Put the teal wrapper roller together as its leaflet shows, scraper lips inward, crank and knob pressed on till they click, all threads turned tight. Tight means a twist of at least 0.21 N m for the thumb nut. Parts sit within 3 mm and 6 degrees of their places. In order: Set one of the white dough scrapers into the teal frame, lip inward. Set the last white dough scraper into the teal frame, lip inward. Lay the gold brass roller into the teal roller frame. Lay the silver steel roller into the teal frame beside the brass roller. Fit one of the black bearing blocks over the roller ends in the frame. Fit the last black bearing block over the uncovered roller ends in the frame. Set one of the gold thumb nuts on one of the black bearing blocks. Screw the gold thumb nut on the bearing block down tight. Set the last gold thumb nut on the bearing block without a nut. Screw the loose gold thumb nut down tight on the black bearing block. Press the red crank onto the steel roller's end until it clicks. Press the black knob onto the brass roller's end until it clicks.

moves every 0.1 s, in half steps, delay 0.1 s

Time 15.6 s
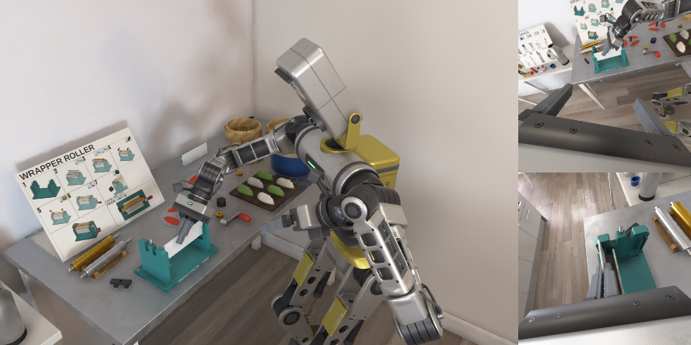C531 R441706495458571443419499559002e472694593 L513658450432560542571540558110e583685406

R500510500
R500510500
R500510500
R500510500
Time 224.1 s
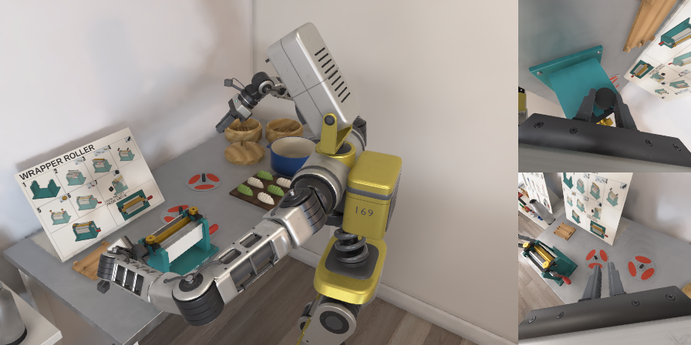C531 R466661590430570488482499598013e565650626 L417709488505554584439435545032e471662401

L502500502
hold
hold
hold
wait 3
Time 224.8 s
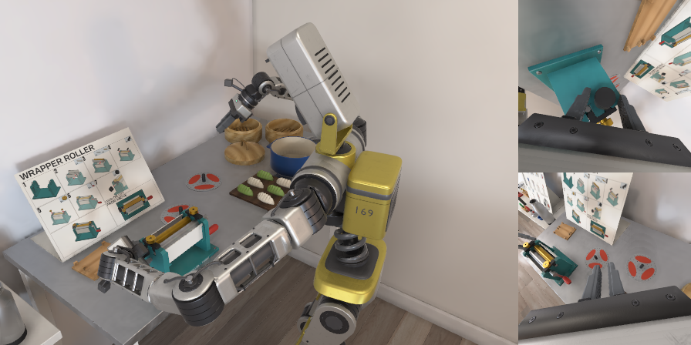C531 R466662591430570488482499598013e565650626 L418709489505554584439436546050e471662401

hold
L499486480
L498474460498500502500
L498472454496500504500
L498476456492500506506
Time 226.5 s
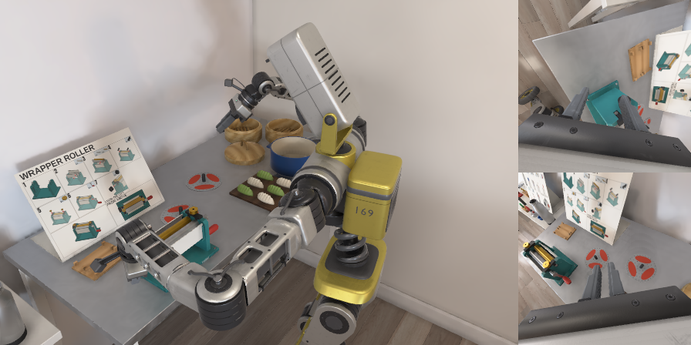C531 R466662590430570488482499598013e565650626 L418701461471588539468453582056e484650388

L503496470471500521500
L504496468471500523500
L503496470471502523500
L503496470473502521500
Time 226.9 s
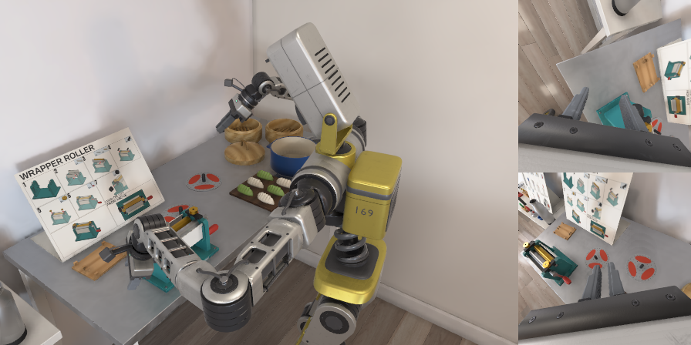C531 R466661590430570488482499598013e565650626 L418700454456588520476467591056e487649387

L504496468473500521500
L504496468471500521500
L503494470471500521500
L503492470471500521500
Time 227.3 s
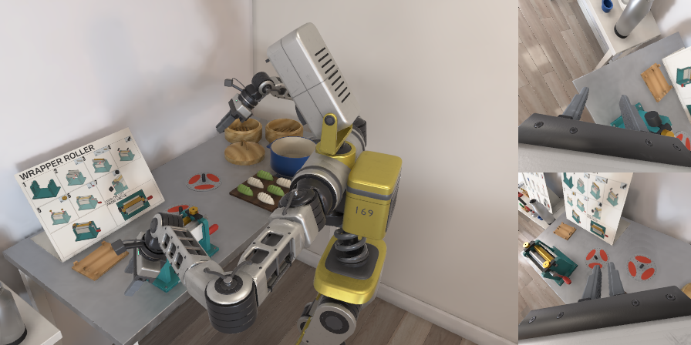C531 R466662591430570488482499598013e565650626 L419699447442582502480484597056e489648386

L503490470473502521500
L503492474477502517500
L501494482483500513500
L501496488490500510500
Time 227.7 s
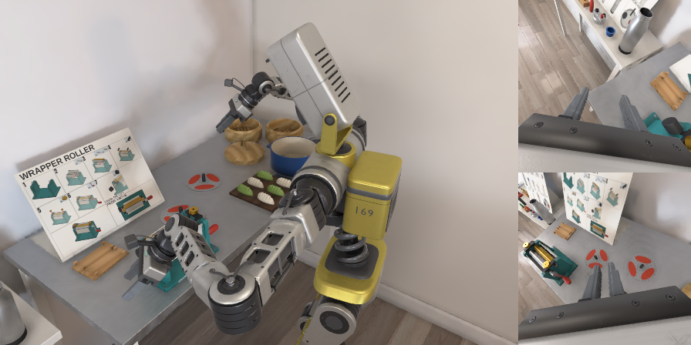C531 R466661590430570488482499598013e565650626 L420697442432572489482498598056e490648385

L500498494494500504500
hold
hold
hold
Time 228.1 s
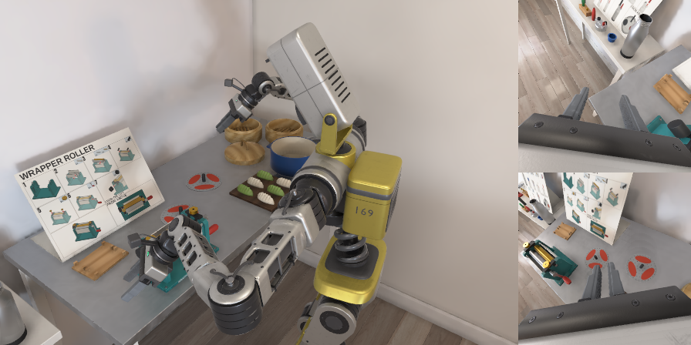C531 R466662591430570488482499598013e565650626 L420697441430570487482500598056e490648385

hold
hold
hold
hold
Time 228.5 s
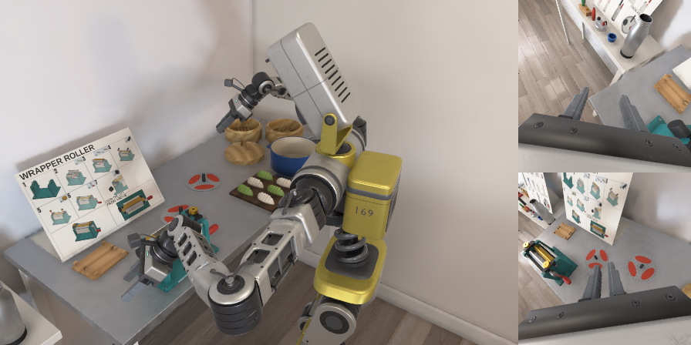C531 R466662591430570488482499598013e565650626 L420697441430571487482500598056e490648385

hold
hold
hold
hold
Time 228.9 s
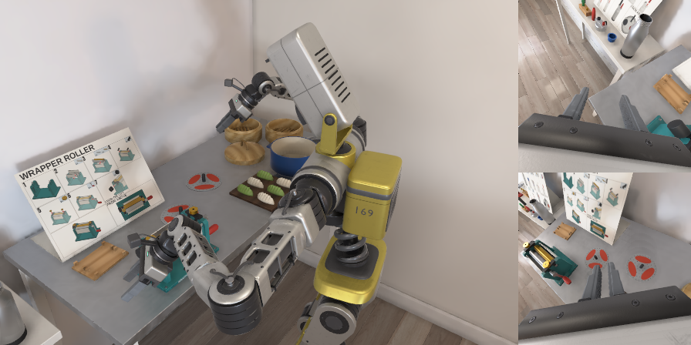C531 R466662591430570488482499598013e565650626 L420697441430571487482500598056e490648385

done
